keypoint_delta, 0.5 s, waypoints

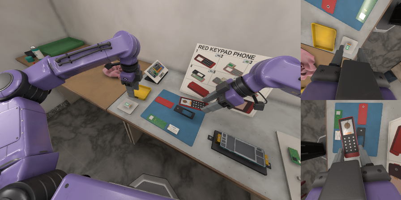R 234 347 283, -47 87 17, 35 0 94, 47. L -80 354 374, 0 100 0, -30 0 -96, 45. Base. Head 11 48. Camera 504, 0 75 67, 100 0 0

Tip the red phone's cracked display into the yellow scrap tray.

R498500500503500509497500491 L498500501500500498500500498 B500500668 E499500
